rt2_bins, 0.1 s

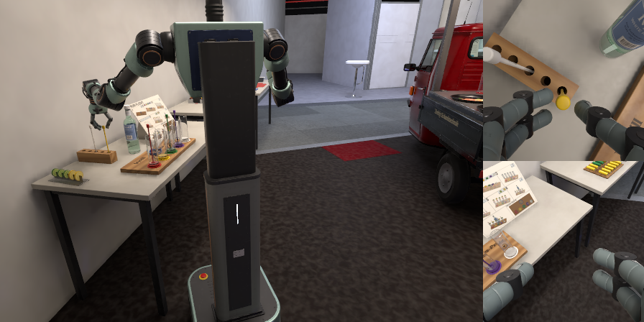R 580 -260 1297, 74 18 -64, 23 -97 0, 57, tips 0 -38 145, 12 37 146, -12 36 146. L 622 539 1017, 31 0 -95, -1 -100 0, 21, tips 0 19 146, 12 -18 147, -12 -18 147. Base. Camera -1095 251 1430, 89 -26 -38, -29 -96 -2

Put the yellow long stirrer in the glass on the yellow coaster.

0 128 128 128 128 128 128 139 128 128 128 128 128 128 128 128 128 128 128 127 128 128 128 231 128 127 128 128 129 128 128 129 128 128 128 128
